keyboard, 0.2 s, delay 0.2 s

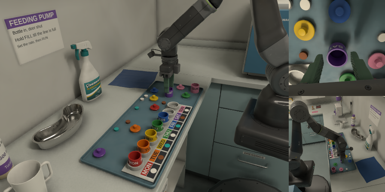R 90 443 861, 0 100 -1, 43 1 90, 49. Camera 1371, -2 49 87, 100 5 0

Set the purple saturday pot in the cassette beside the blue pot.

> f2
